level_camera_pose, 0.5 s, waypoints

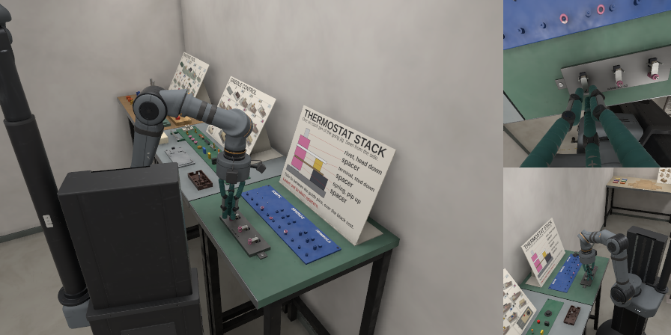R -79 673 934, -11 99 -6, 85 7 -52, 14. Base. Camera 713, -1 48 88, 100 1 0
R480668484489599494585507448014 B500500500

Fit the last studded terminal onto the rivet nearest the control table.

R480670483499600500586500448000
